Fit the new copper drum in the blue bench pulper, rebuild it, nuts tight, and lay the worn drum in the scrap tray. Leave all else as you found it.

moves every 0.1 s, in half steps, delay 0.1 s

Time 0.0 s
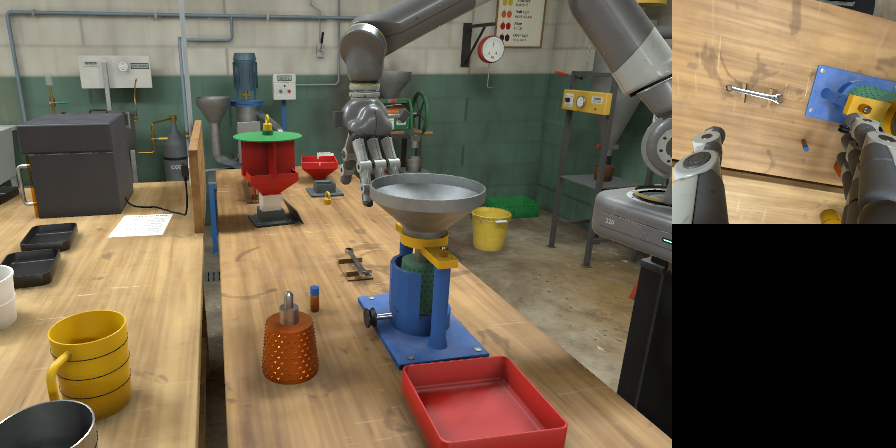C518 R509565519500600500537500407152t500408676i530590678m500590678r470590678e601460515

hold
R500492500
R500482500
R500462500
R500440500
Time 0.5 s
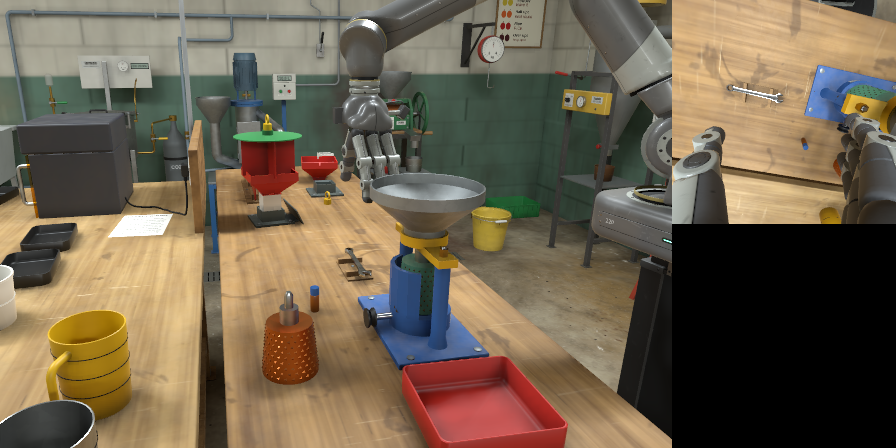C518 R509561519500600500537500407152t500408676i530590678m500590678r470590678e602458514

R500420498
R502406498500502500500
R507406489500508500500
R512414477500514498500
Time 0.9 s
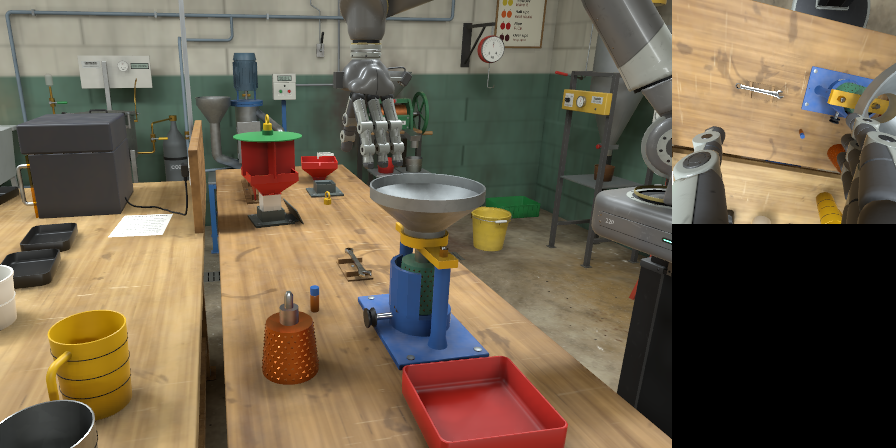C518 R509544518499600500535500406152t500408676i530590678m500590678r470590678e606456511

R522434458500526498500
R533458439500538500500
R542478426500548500500
R547492414500554498500
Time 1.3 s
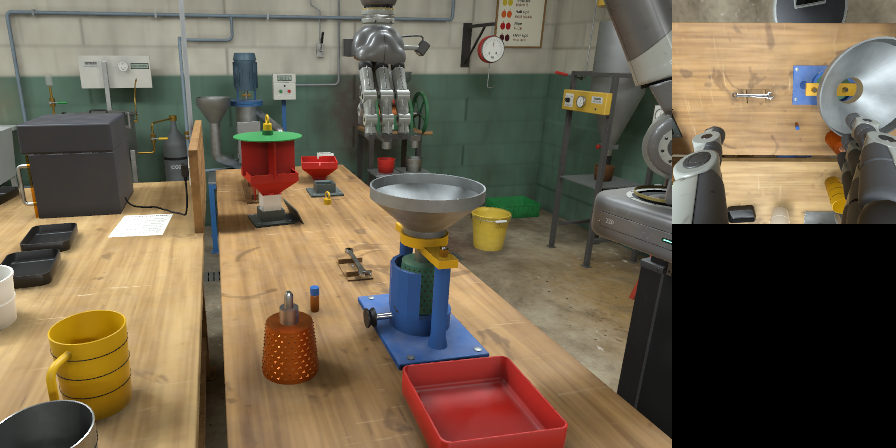C518 R517531505499600500507500400152t500408676i530590678m500590678r470590678e615449502

R550502411500556498500
R550504411500558500500
R550504411498558500500
R549504413498556500500
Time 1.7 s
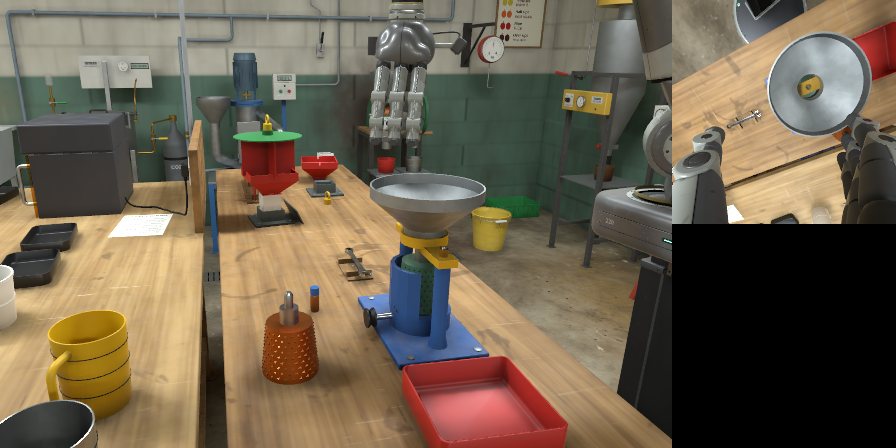C518 R526532488499600501469501405152t500408676i530590678m500590678r470590678e622445495

R542504422498550498500
R537502434498542500500
R527502453498532500500
R517500470498520498500
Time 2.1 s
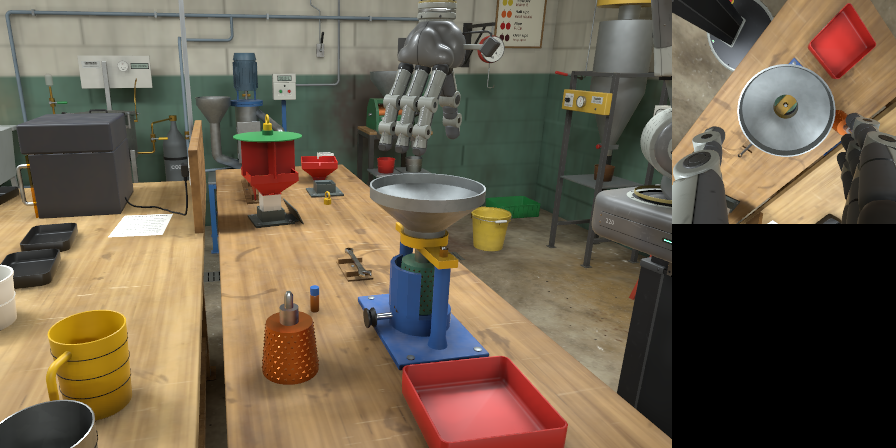C518 R536532471499600500436500424152t500408676i530590678m500590678r470590678e631443488

R508500485500510498500
hold
hold
R500500500
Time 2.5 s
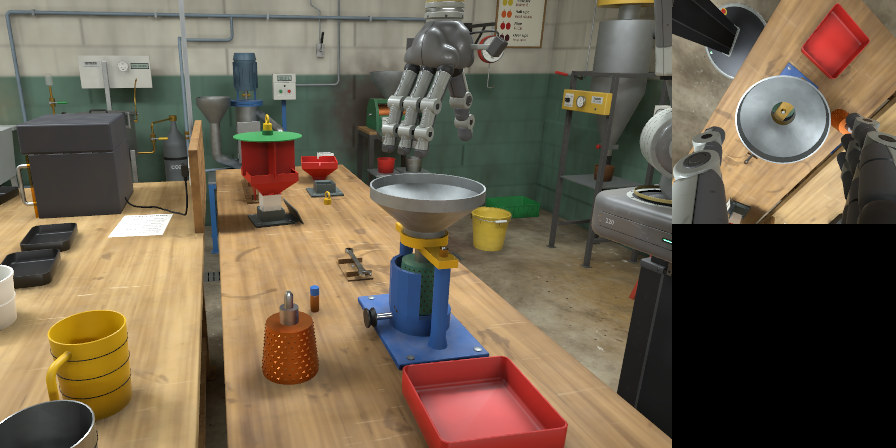C518 R537532469500600500432500427152t500408676i530590678m500590678r470590678e632443487

hold
R500500500
hold
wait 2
E494510
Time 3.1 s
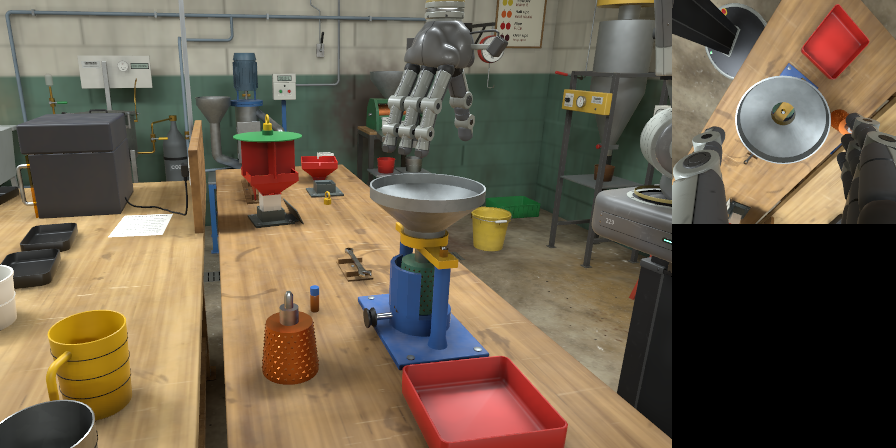C518 R537532469500600500432500426152t500408676i530590678m500590678r470590678e632443487

E479533
E462560
E454574
E459566
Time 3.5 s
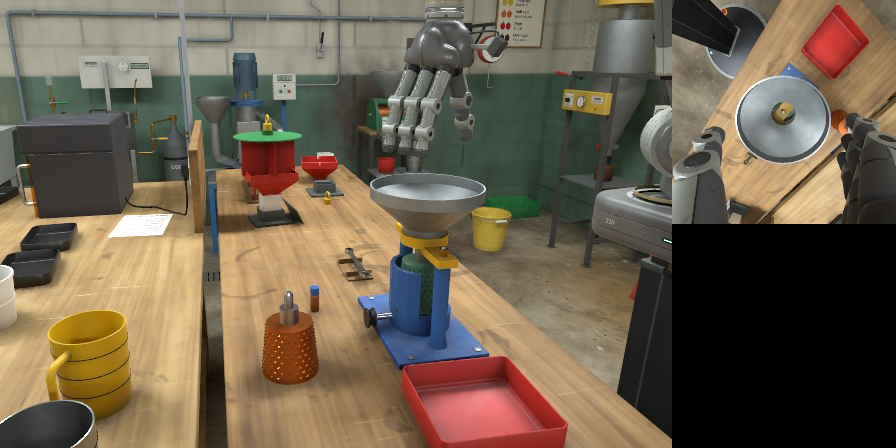C518 R537532469500600500432500426152t500408676i530590678m500590678r470590678e632443487

hold
hold
hold
hold
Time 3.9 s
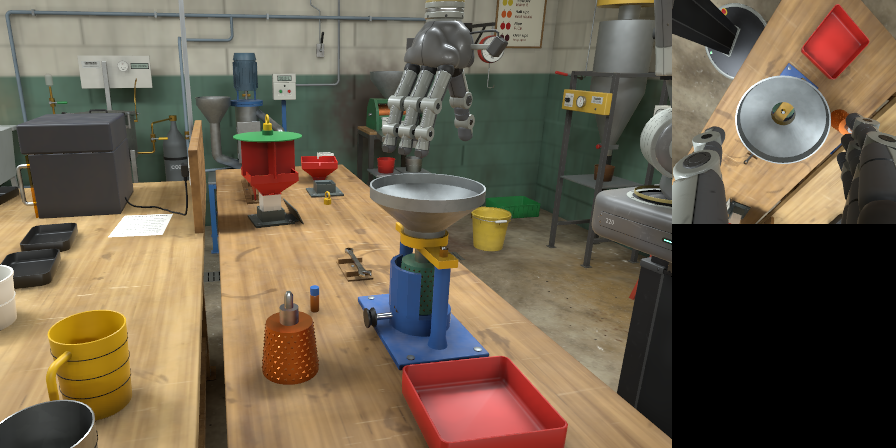C518 R537532469500600500432500426152t500408676i530590678m500590678r470590678e631443487

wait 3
Rt500499499i500501499m500501499r500501499
Rt500493496i500507496m500507496r500507496
Rt500483489i500517490m500517490r500517490
Rt500477483i500524485m500524485r500524485
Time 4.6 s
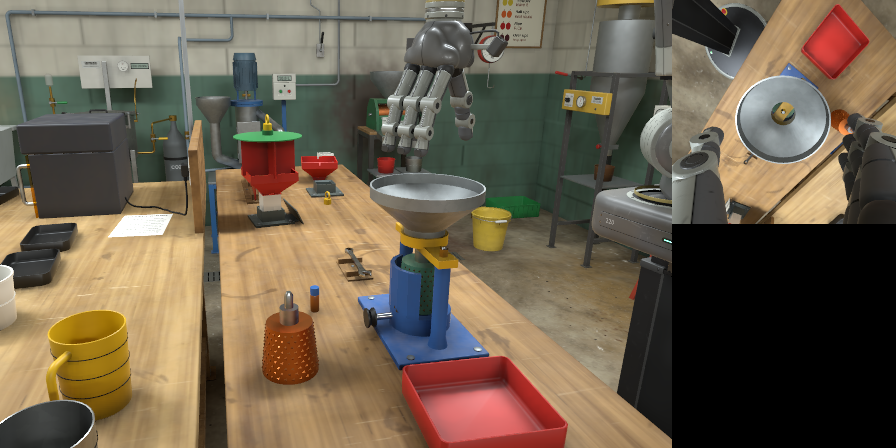C518 R537532469500600500432500426152t500402672i530597674m500597674r470597674e632443487

Rt500478483i500520487m500520487r500520487
Ri500513490m500513490r500513490
Rt500492493
hold
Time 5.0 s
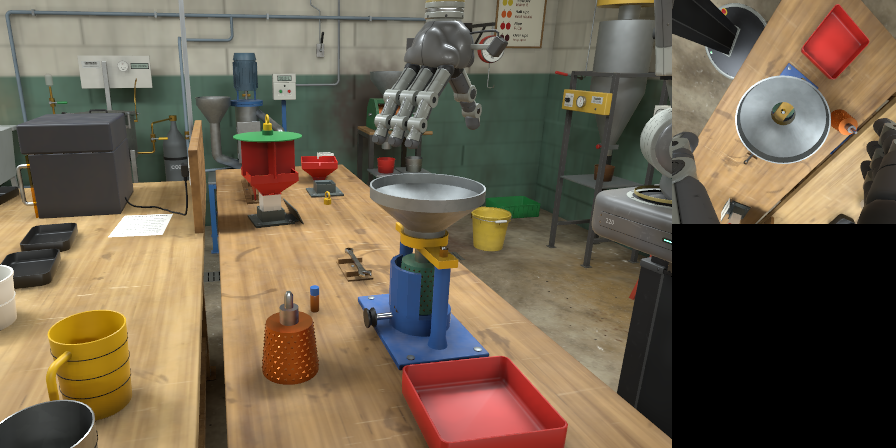C518 R537532469500600500432500426152t500381657i530617661m500617661r470617661e632443487

Rt500499499i500502499m500502499r500502499
R498504502
R496512504
R493524507
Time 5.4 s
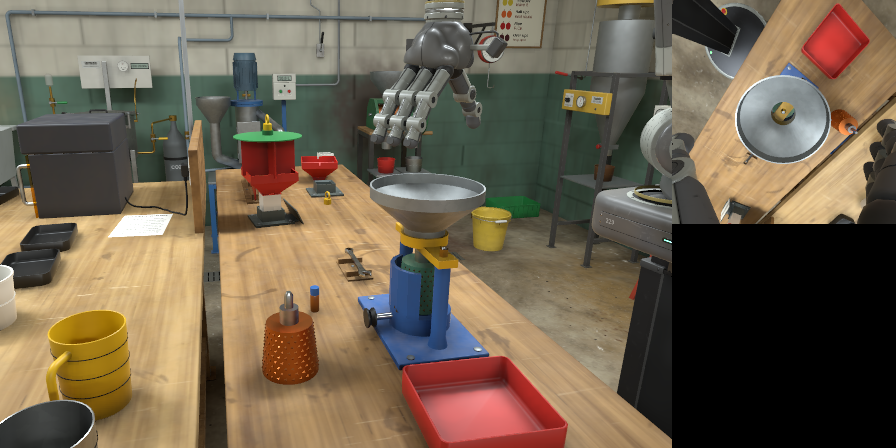C518 R537534469500600500432500426152t500380656i530619660m500619660r470619660e631443487

R487542513500502500500
R485558514
R491570509
R498572502
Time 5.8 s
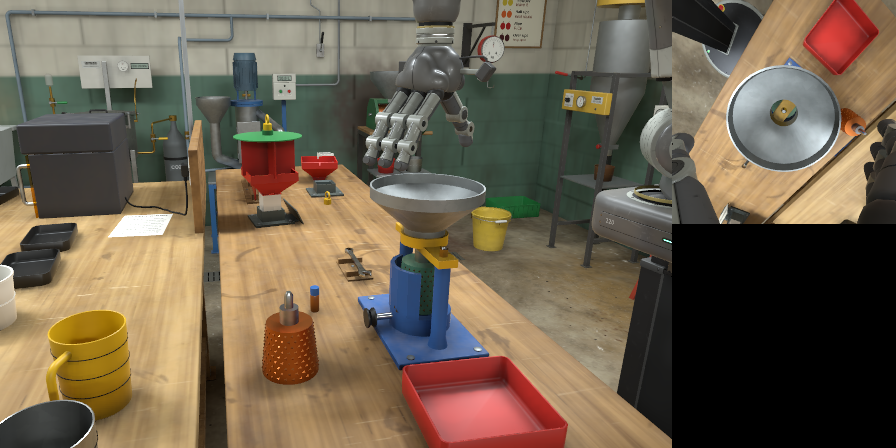C518 R534544472501600500432501427152t500380656i530619660m500619660r470619660e627444489

R500560500e479506512
R500548500e483506512
R500534500e489504507
R502522498
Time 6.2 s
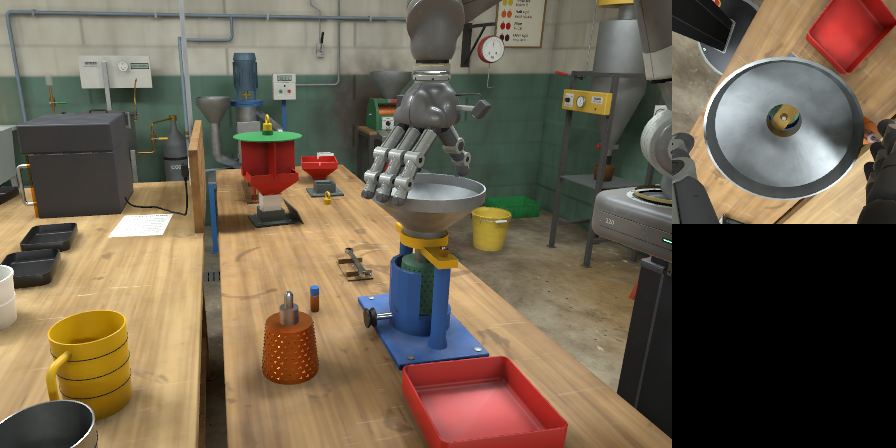C518 R534556472501600500432501427152t500380656i530619660m500619660r470619660e621446491

hold
hold
hold
Rt500505505i500494503m500494503r500494503
hold
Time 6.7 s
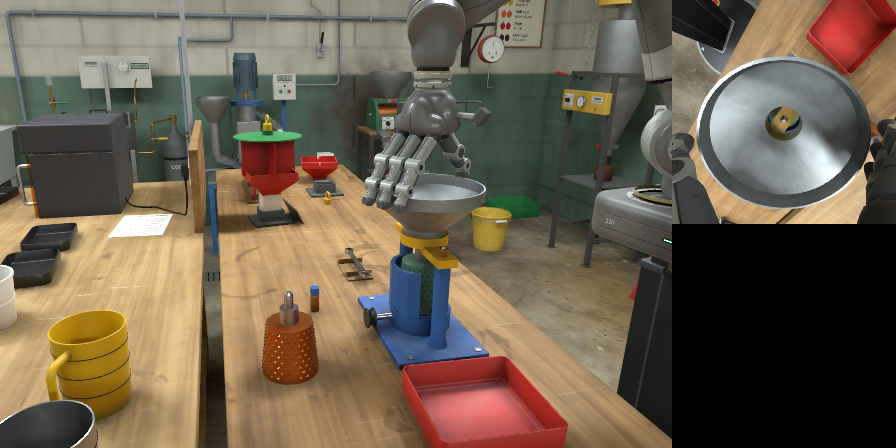C518 R534558472500600500432501427152t500380656i530618660m500618660r470618660e620446492

Rt500506505i500494503m500494503r500494503
Rt500507506i500495504m500495504r500495504
Rt500506505i500495504m500495504r500495504
Rt500505504
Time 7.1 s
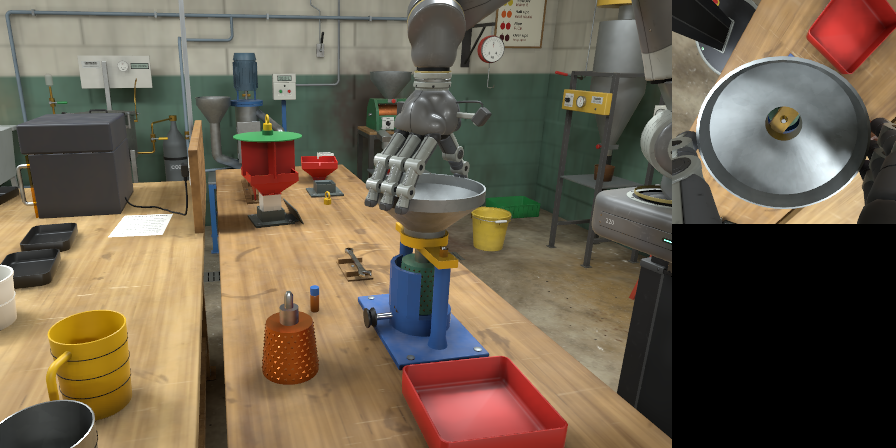C518 R534558472500600500432500427152t500387662i530611665m500611665r470611665e620446492

Rt500501501i500493505m500493505r500493505
Rm500498501
Ri500494504r500494504
Rt500505503i500499500m500496502r500499500
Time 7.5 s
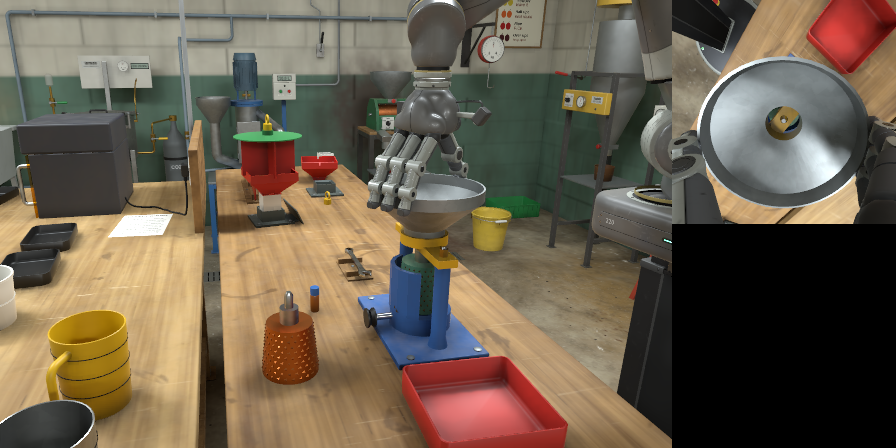C518 R534558472500600500432500427152t500388663i530605669m500609667r470605669e621446492

Rt500512507i500496502m500493504r500496502
Rt500519511i500493504m500489506r500492504
Rt500522512i500490505m500487507r500489505
hold
Rm500487507
Rt500520510
Rr500491504
R500500500
R500490500
R500478500
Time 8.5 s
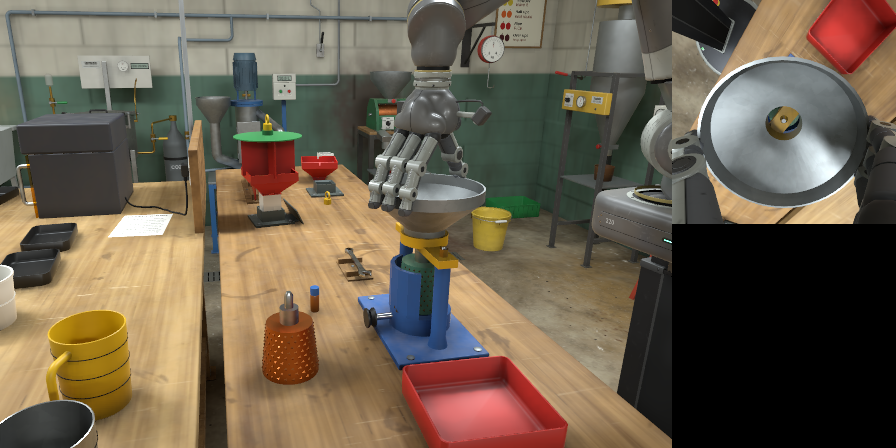C518 R534558472500600500432501427152t500391665i530603670m500607667r470603669e621446492

R500462500
R500448500
R500438502
R499438508500502500500
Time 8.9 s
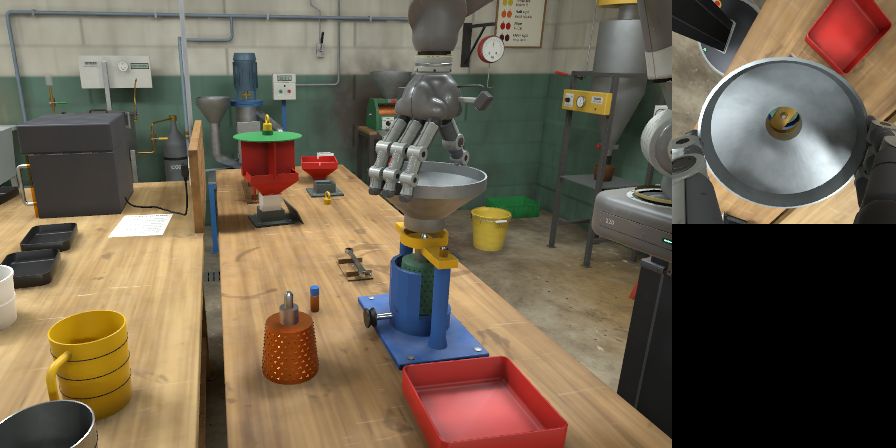C518 R534550472500600500432500427152t500391665i530603670m500607667r470603669e624445491

R500454518500506500500
R502478534500510500500
R502502552500514500500
R502520568500518500500t500519510m500486507r500491505
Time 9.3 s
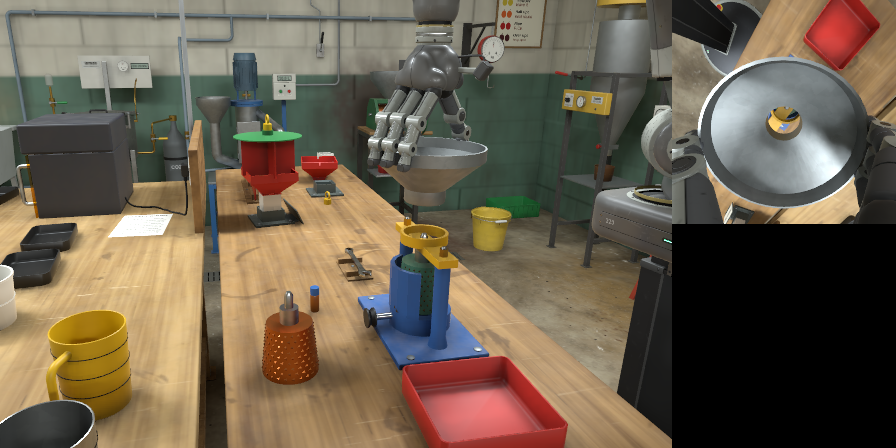C518 R534541476500600500429500430152t500391665i530603670m500607667r470603669e628444490

R501534582500522500500
R504542594500526500500
R505542600500526500500
R505542600500526500500
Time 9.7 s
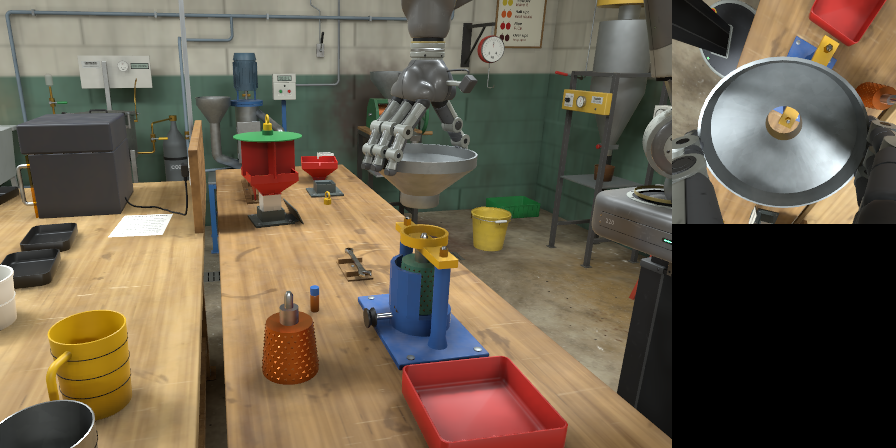C518 R535549496500600500417500445152t500391665i530603670m500607667r470604670e627444494

R503542598500526500500
R503542598502526500500
R503542600502528500500
R505542598500528500500
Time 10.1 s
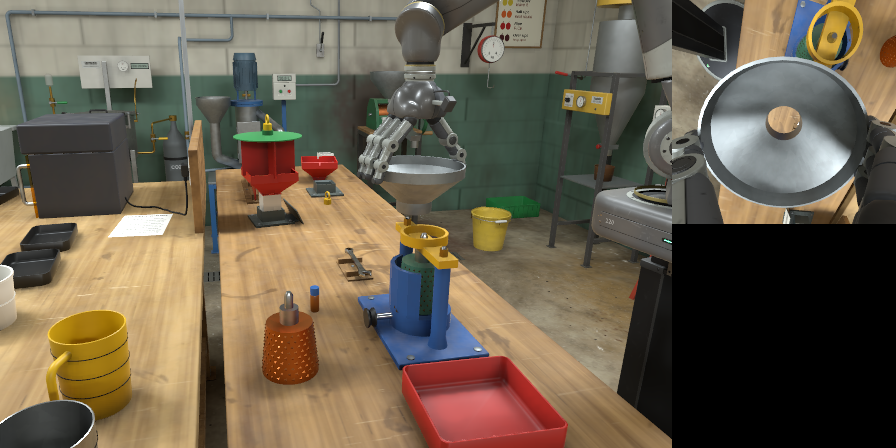C518 R536559518500600500407500463152t500391665i530603670m500607667r470604670e621447501

R505542600500526502500e477516545
R503540600502526502500e477518547
R505540600502526500500
R505542598502526500500
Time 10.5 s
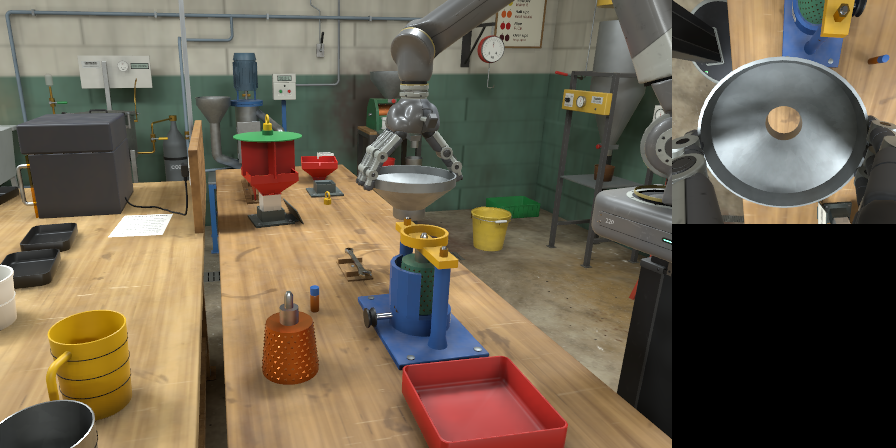C518 R536569540500600499401500483152t500391665i530603670m500607667r470604670e615451511

R503542598502526502500
R503542598502526502500
R505542600500526500500t500518510i500492504m500485508
R503542598500526500500
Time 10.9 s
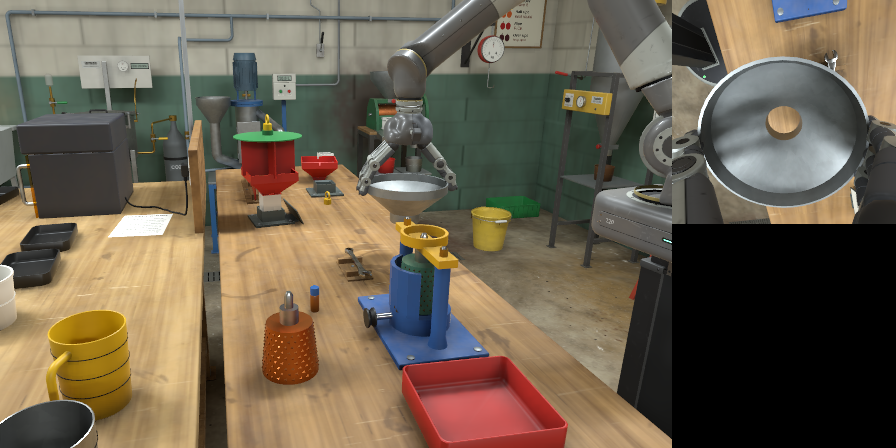C518 R537579562500600500400500503152t500391665i530603670m500607667r470604670e608458522

R503540596502526502500
R504538590502526502500
R503532578502522502500
R503532562502516502500
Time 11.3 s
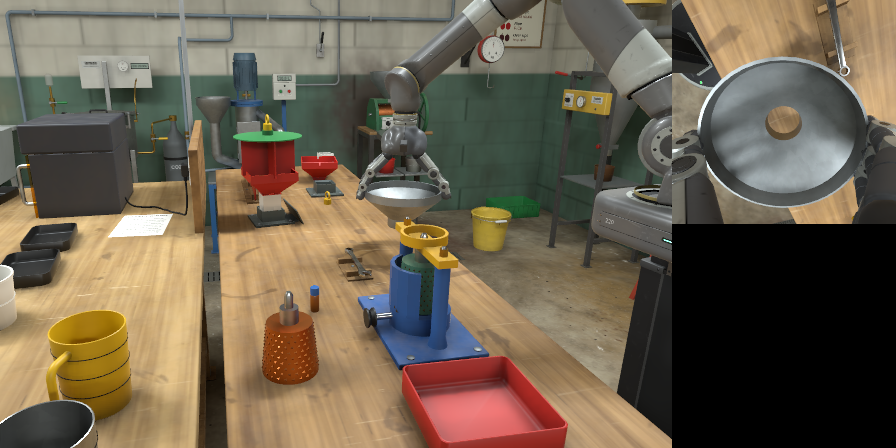C518 R538588583500600499403501523152t500390664i530603670m500607668r470603670e603467532

R502538536502508500500
R500540516500504500500
R498538504
R500530500502500502500
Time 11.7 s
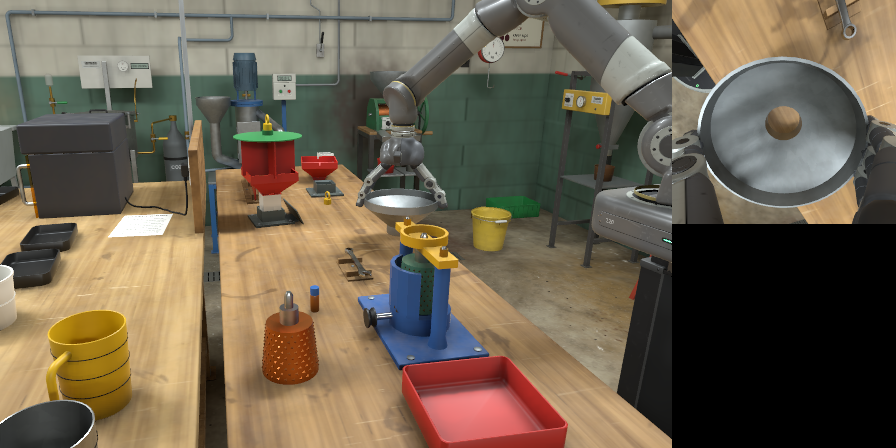C518 R538596590501600499404501529152t500390664i530603670m500607668r470603670e600472537

R502522498
R500514498
hold
R500500500
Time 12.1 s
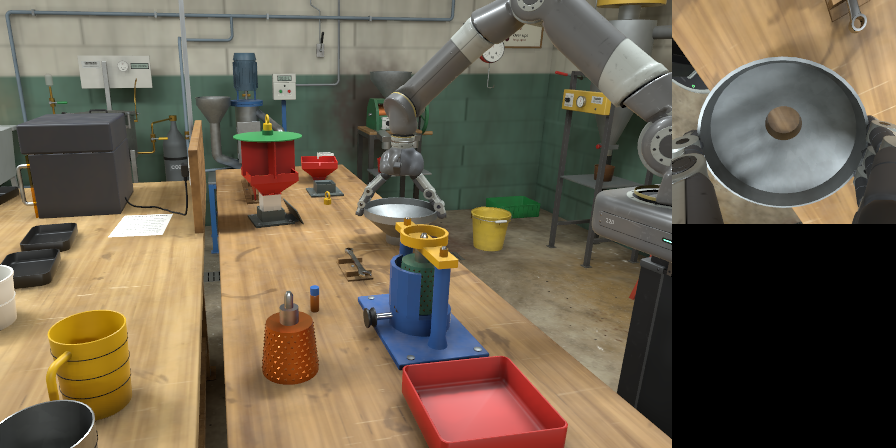C518 R538601591500600500404500530152t500390664i530603670m500607668r470603670e599474538

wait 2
R500502498t500511507i500496502m500491505r500495503
Rt500502501i500499500m500499501r500499500
Rt500499499i500501499m500501499r500501499
Rt500498498i500503498m500502498r500502498
Rt500497497i500504497m500503497r500503497
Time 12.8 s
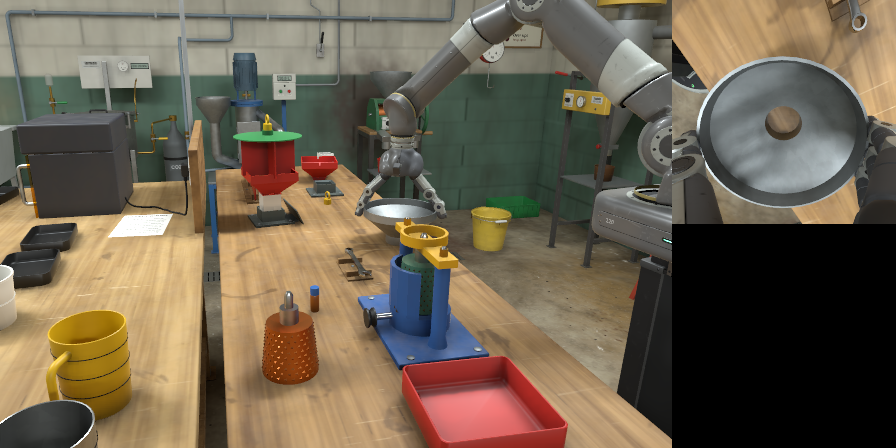C518 R538602591500600500404500529152t500388663i530605669m500609666r470605668e598474538

Rt500494495i500509494m500506496r500508495
Rt500492493i500512492m500510494r500513492
Rt500494495i500510494m500508496
Rt500497497m500504497
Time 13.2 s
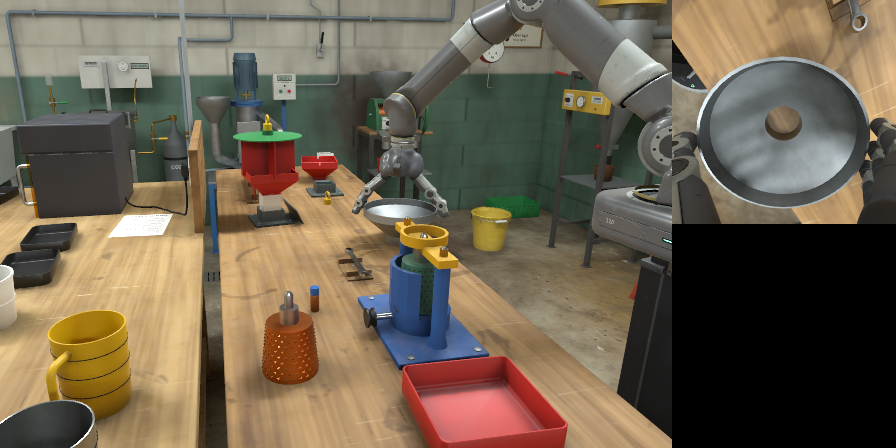C518 R538602590500600500404500529152t500381657i530616661m500618660r470617661e598474538

hold
R500496500
R500486500e510496503
R500470500e514488498
R502452502
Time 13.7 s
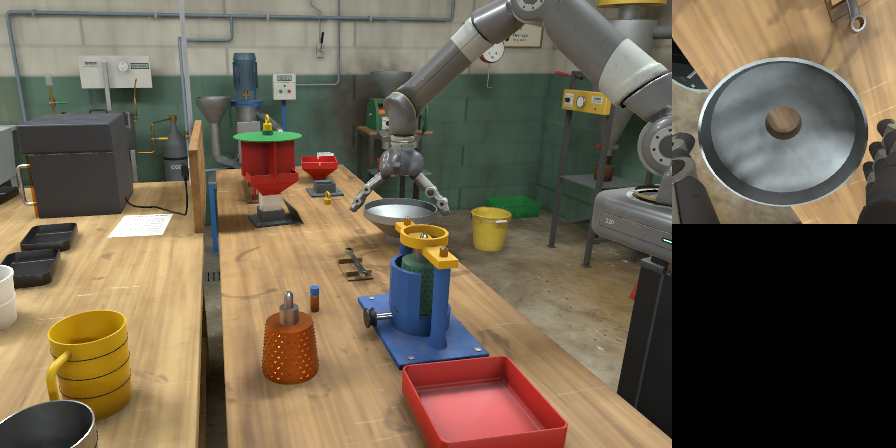C518 R538600590500600500404500529152t500381656i530618660m500618661r470618660e600473538

R502448500
R500458500
R500476500
R500490500
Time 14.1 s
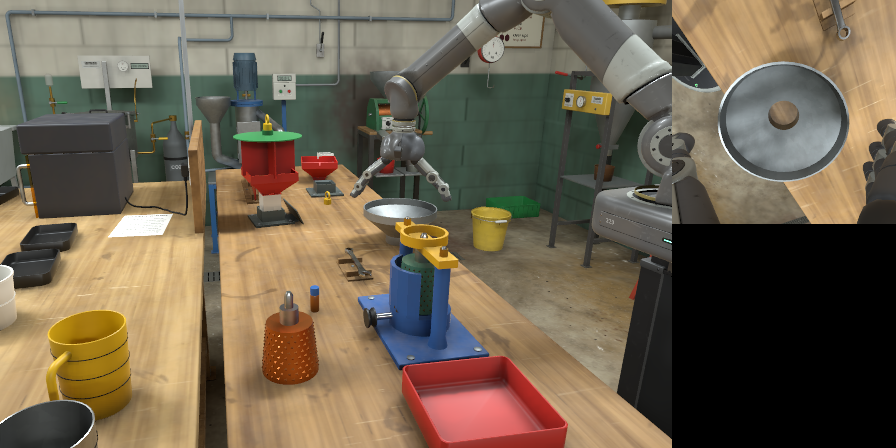C518 R538590591500600500404500529152t500380656i530618660m500617661r470618660e603469535

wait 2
Rt500501500m500501500
Rt500506505i500502499m500495504r500502499
Rt500515512i500504498m500485511r500502500
Rt500521517i500502500m500477515r500505498
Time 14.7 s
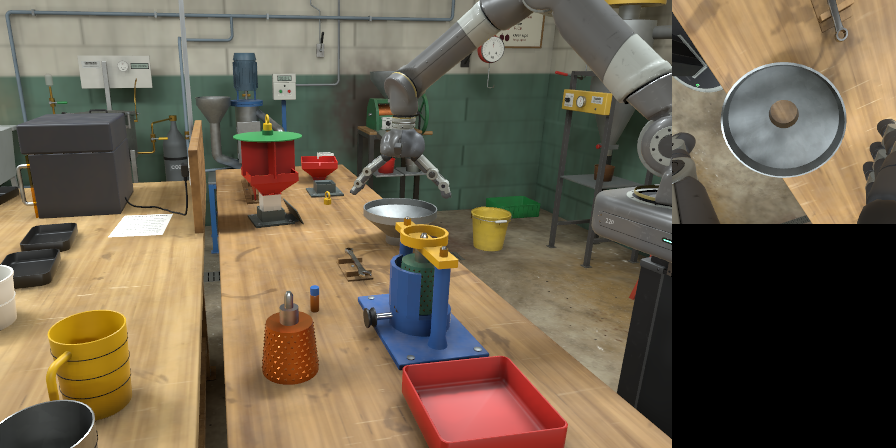C518 R538589591500600500404500529152t500383658i530620659m500616662r470619660e603469535

Rt500522515i500504498m500478513r500501500
Rt500516510i500502499m500485508r500503498
Ri500502499
hold
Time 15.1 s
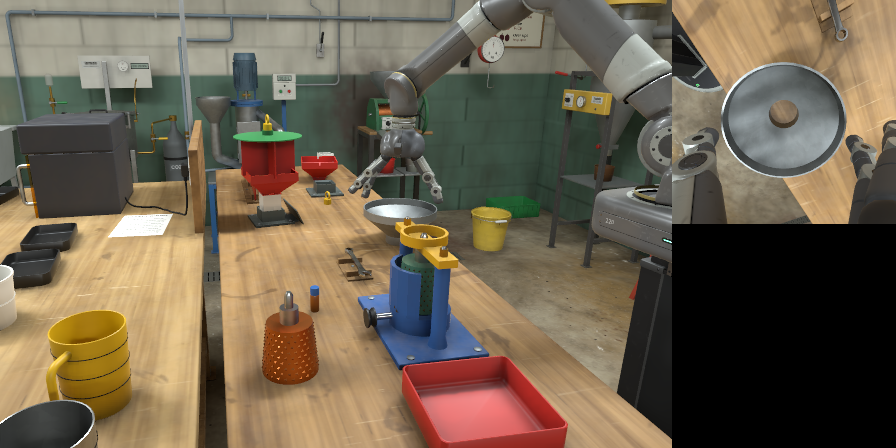C518 R538589591500600500404500529152t500403673i530624657m500593676r470622659e603469535

hold
R500490496500502500500t500508501m500492501
R499480488500508500500t500513500m500487500
R496478468500518500500t500512500m500488500
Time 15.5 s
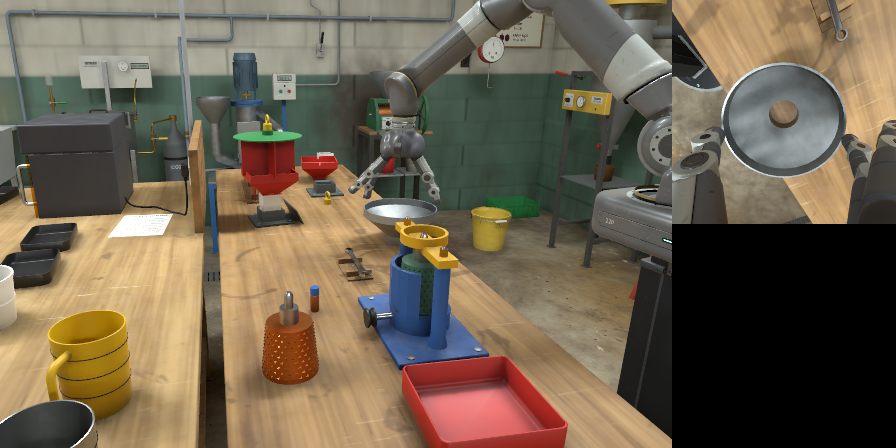C518 R538588590500600500405500531151t500411676i530623658m500586678r470624657e603468534

R496480448500530500500t500509499m500489499
R494480426500546500500t500507500m500489500
R492476408500556500500t500507500m500488500
R491474398500560500500t500507500m500488500
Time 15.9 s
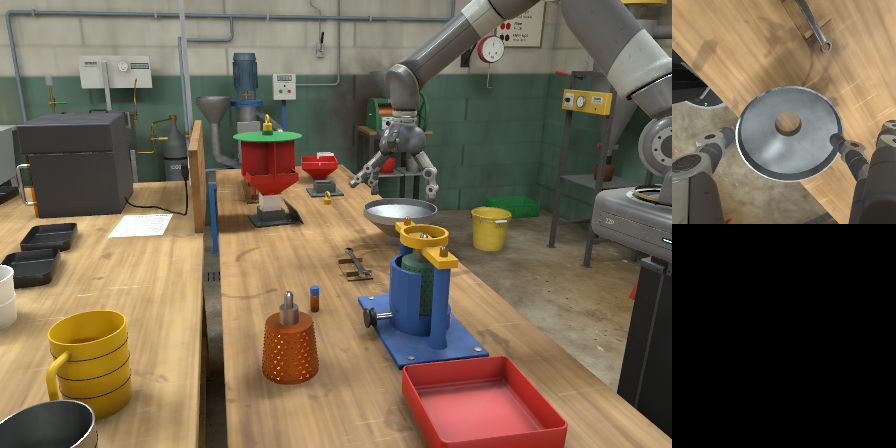C518 R537584577500600500417499556123t500423676i530623658m500570678r470624657e604461523

R492474394498564498500t500507500m500488500
R492474394498564498500t500508500m500488500
R491474396500564500500t500508499m500488500
R491474396500564500500t500509499m500488500
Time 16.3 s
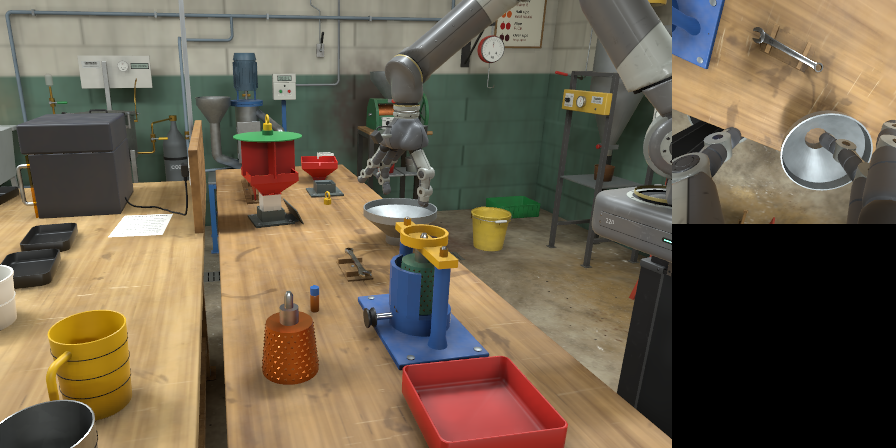C518 R535578554500600500453500588100t500432676i530623658m500555678r470624657e606454508

R490474394498564500500t500509500m500488500
R490474394498564498500t500509500m500488500
R491474396500564498500t500510500m500488500
R491474396500564500500t500510500m500488500
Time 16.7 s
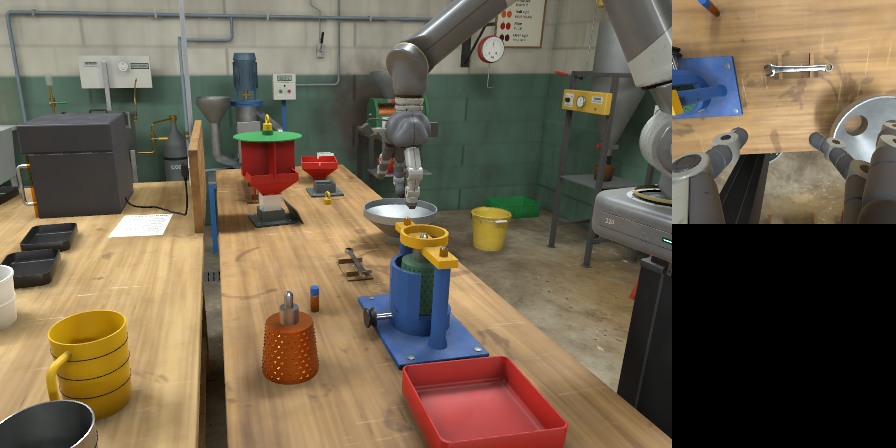C518 R533573534500600500495500600079t500440676i530623658m500543678r470624657e610451499

R492474394498564500500t500510500m500488500
R492474396498564500500t500512500m500488500
R491476400500562498500t500512500m500490500e515492474
R490478411500554498500t500512500m500495500
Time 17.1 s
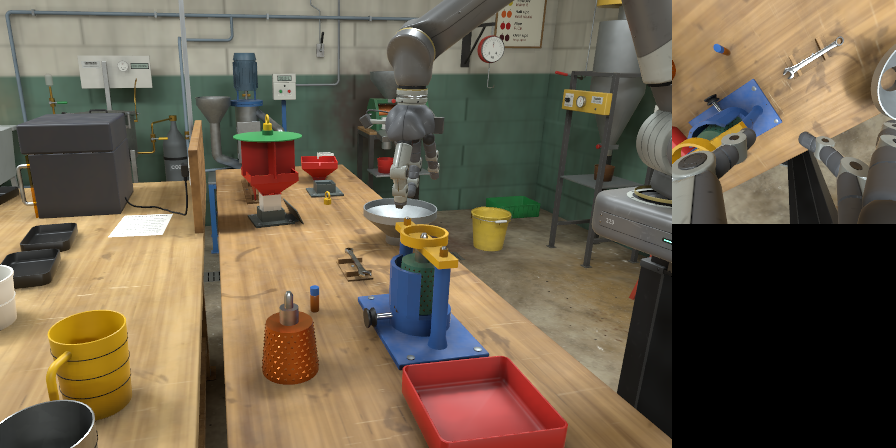C518 R531566508500600500548500588050t500454676i530623658m500527678r470624657e615447488

R492482428498544500500t500512500m500496500
R496488450498532500500t500512500m500498500
R499492470498518500500t500512500
R499498488500508500500t500502499m500497499
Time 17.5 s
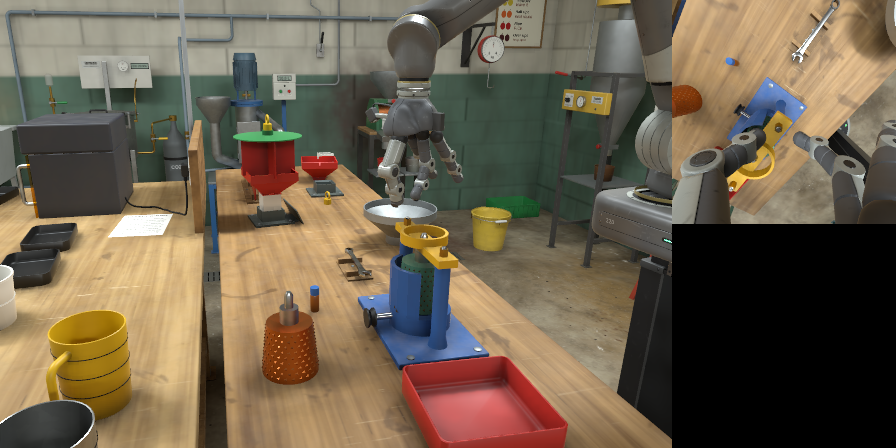C518 R530563494500600500572500569031t500467676i530623658m500522678r470624657e617447485

R500500498t500506498i500499501m500488496r500496503
Rt500505500i500501498m500501500r500501500
Rt500504500m500504501
Rt500503501m500506502
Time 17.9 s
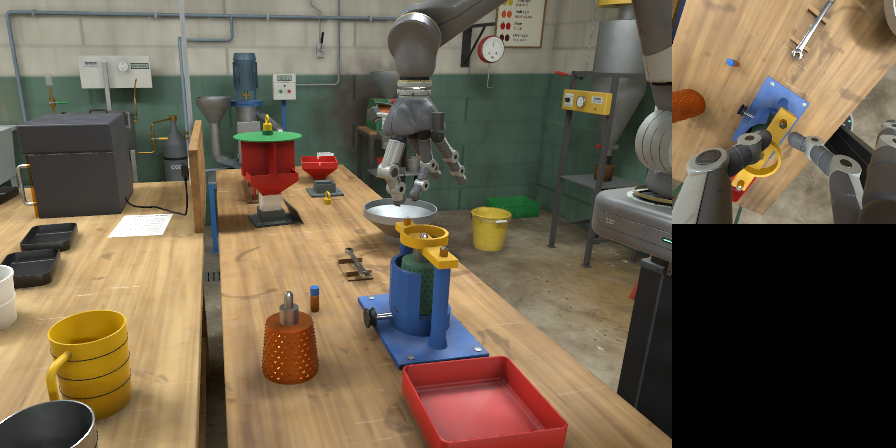C518 R530563493500600501574500568019t500473675i530622659m500515676r470622659e617447485

Rt500502499i500503497m500496499r500500501
Rt500507497i500501499m500486495r500494505
Rt500501500i500505495m500498500r500499501
R500502500i500505496m500506502r500502498
